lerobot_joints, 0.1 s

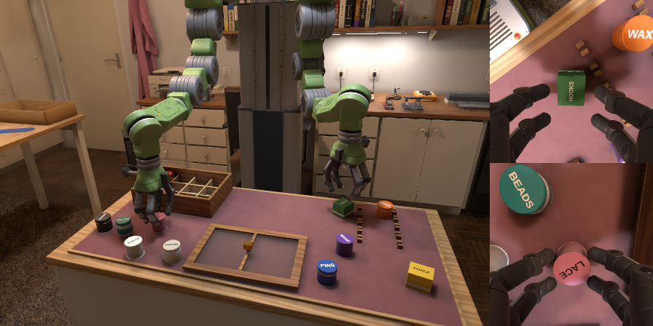R joints -5 25 39 27 144 111 -30, 624 -147 876, 0 0 -100, -100 2 0, 35, tips 19 -26 146, 18 26 147, -18 26 147, -18 -26 146. L joints 23 -24 64 70 124 143 -24, 418 344 912, 0 0 -100, 57 82 0, 47, tips 18 32 146, 18 -31 146, -18 -31 147, -18 32 147. Torso joints 761. Base. Camera 1302 341 1374, -87 -29 -40, -30 95 -3
{"right_j1.pos": -5.4, "right_j2.pos": 24.7, "right_j3.pos": 39.2, "right_j4.pos": 27.4, "right_j5.pos": 143.8, "right_j6.pos": 111.1, "right_j7.pos": -29.6, "right_grip.pos": 28, "right_thumb_x.pos": 18.7, "right_thumb_y.pos": -25.7, "right_thumb_z.pos": 146.3, "right_index_x.pos": 18.4, "right_index_y.pos": 25.7, "right_index_z.pos": 146.7, "right_middle_x.pos": -18.4, "right_middle_y.pos": 25.6, "right_middle_z.pos": 146.8, "right_ring_x.pos": -18.4, "right_ring_y.pos": -25.6, "right_ring_z.pos": 146.4, "left_j1.pos": 23.4, "left_j2.pos": -23.9, "left_j3.pos": 63.9, "left_j4.pos": 70.2, "left_j5.pos": 123.9, "left_j6.pos": 142.6, "left_j7.pos": -24.3, "left_grip.pos": 37, "left_thumb_x.pos": 18.4, "left_thumb_y.pos": 31.6, "left_thumb_z.pos": 146.4, "left_index_x.pos": 18.4, "left_index_y.pos": -31.3, "left_index_z.pos": 146.5, "left_middle_x.pos": -18.4, "left_middle_y.pos": -31.5, "left_middle_z.pos": 146.6, "left_ring_x.pos": -18.4, "left_ring_y.pos": 31.5, "left_ring_z.pos": 146.8, "t1.pos": 760.7, "forward.pos": 0.0, "left.pos": 0.0, "turn_left.pos": 0.0}

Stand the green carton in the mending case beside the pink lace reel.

{"right_j1.pos": -5.4, "right_j2.pos": 24.6, "right_j3.pos": 38.5, "right_j4.pos": 27.8, "right_j5.pos": 144.3, "right_j6.pos": 110.1, "right_j7.pos": -29.1, "right_grip.pos": 21, "right_thumb_x.pos": 18.7, "right_thumb_y.pos": -22.3, "right_thumb_z.pos": 146.3, "right_index_x.pos": 18.4, "right_index_y.pos": 21.3, "right_index_z.pos": 146.7, "right_middle_x.pos": -18.4, "right_middle_y.pos": 21.2, "right_middle_z.pos": 146.8, "right_ring_x.pos": -18.4, "right_ring_y.pos": -21.0, "right_ring_z.pos": 146.4, "left_j1.pos": 23.4, "left_j2.pos": -23.9, "left_j3.pos": 63.9, "left_j4.pos": 70.3, "left_j5.pos": 123.9, "left_j6.pos": 142.6, "left_j7.pos": -24.3, "left_grip.pos": 37, "left_thumb_x.pos": 18.4, "left_thumb_y.pos": 31.8, "left_thumb_z.pos": 146.4, "left_index_x.pos": 18.4, "left_index_y.pos": -31.6, "left_index_z.pos": 146.5, "left_middle_x.pos": -18.4, "left_middle_y.pos": -32.3, "left_middle_z.pos": 145.9, "left_ring_x.pos": -18.4, "left_ring_y.pos": 31.9, "left_ring_z.pos": 146.1, "t1.pos": 760.7, "forward.pos": 0.0, "left.pos": 0.1, "turn_left.pos": 0.0}
